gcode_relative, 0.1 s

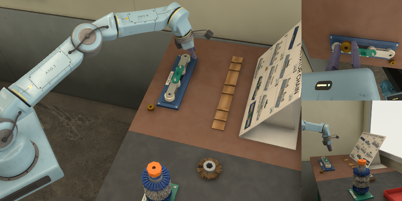R 821 37 123, 28 -17 -94, -52 -85 0, 27. Base. Camera 245 -833 1056, 26 61 -75, 87 -49 -10

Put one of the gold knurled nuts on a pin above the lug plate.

G91 G1 X-6.5 Y3.0 Z0.3 A0.0 B-0.1 C4.1 S0.0
